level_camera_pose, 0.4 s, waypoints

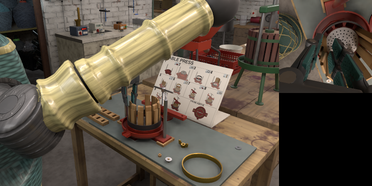R -46 478 1052, 0 100 0, 97 0 25, 23. Base. Camera 652, 0 39 92, 100 0 0
R489620513500600500597500525023 B500500500

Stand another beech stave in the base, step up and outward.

R488614514500600500598500521023
